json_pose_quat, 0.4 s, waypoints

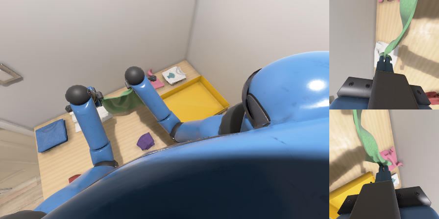R 550 -68 273, 49 0 -87, 87 -1 49, 3. L 551 143 274, 48 0 -87, -87 0 -48, 4. Base. Camera 87 -27 851, 40 -19 -89, -43 -90 0
{"right": {"position": [0.550, -0.068, 0.273], "rotation": [0.178, 0.687, 0.682, 0.178], "gripper": 0.003}, "left": {"position": [0.551, 0.143, 0.274], "rotation": [0.176, -0.683, 0.686, -0.178], "gripper": 0.004}, "base": [0.000, 0.000, 0.000]}

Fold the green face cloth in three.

{"right": {"position": [0.548, -0.069, 0.294], "rotation": [0.193, 0.682, 0.678, 0.195], "gripper": 0.005}, "left": {"position": [0.548, 0.143, 0.294], "rotation": [0.195, -0.678, 0.682, -0.192], "gripper": 0.006}}
